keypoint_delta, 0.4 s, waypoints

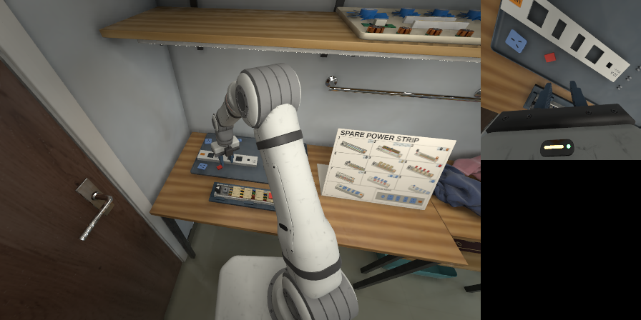R -63 635 566, 1 100 0, 89 0 45, 36. Base. Camera 726, 0 74 67, 100 0 0

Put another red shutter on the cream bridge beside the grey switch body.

R458529533503499494495499507 B500500500
